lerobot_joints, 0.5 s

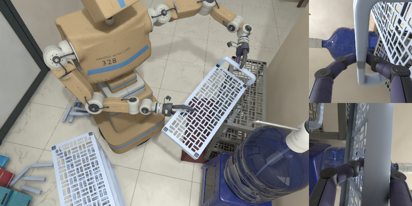R joints 35 -8 -64 69 14 -2 20, 498 183 662, 67 74 1, 0 -1 100, 0, tips 0 5 138, 0 18 150. L joints 54 88 -66 69 2 66 87, 471 517 778, 65 -73 -23, -30 3 -95, 9, tips 0 13 145, 0 -12 146. Torso joints 233. Camera 872 -267 1588, -47 29 -83, 54 84 -1
{"right_j1.pos": 35.2, "right_j2.pos": -7.7, "right_j3.pos": -63.7, "right_j4.pos": 69.2, "right_j5.pos": 13.5, "right_j6.pos": -1.9, "right_j7.pos": 19.7, "right_grip.pos": 0, "right_thumb_x.pos": 0.0, "right_thumb_y.pos": 5.4, "right_thumb_z.pos": 138.2, "right_index_x.pos": 0.0, "right_index_y.pos": 17.7, "right_index_z.pos": 149.9, "left_j1.pos": 53.7, "left_j2.pos": 87.8, "left_j3.pos": -66.0, "left_j4.pos": 68.8, "left_j5.pos": 2.2, "left_j6.pos": 65.6, "left_j7.pos": 87.2, "left_grip.pos": 7, "left_thumb_x.pos": 0.0, "left_thumb_y.pos": 13.2, "left_thumb_z.pos": 145.4, "left_index_x.pos": 0.0, "left_index_y.pos": -12.2, "left_index_z.pos": 146.1, "t1.pos": 232.7}

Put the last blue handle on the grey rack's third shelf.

{"right_j1.pos": 35.4, "right_j2.pos": -7.6, "right_j3.pos": -63.7, "right_j4.pos": 69.4, "right_j5.pos": 13.2, "right_j6.pos": -2.5, "right_j7.pos": 19.7, "right_grip.pos": 0, "right_thumb_x.pos": 0.0, "right_thumb_y.pos": 19.6, "right_thumb_z.pos": 129.9, "right_index_x.pos": 0.0, "right_index_y.pos": -35.2, "right_index_z.pos": 106.9, "left_j1.pos": 36.0, "left_j2.pos": 92.2, "left_j3.pos": -69.3, "left_j4.pos": 86.2, "left_j5.pos": 46.4, "left_j6.pos": 41.2, "left_j7.pos": 101.4, "left_grip.pos": 0, "left_thumb_x.pos": 0.0, "left_thumb_y.pos": 2.4, "left_thumb_z.pos": 141.3, "left_index_x.pos": 0.0, "left_index_y.pos": 4.6, "left_index_z.pos": 139.1, "t1.pos": 232.7}
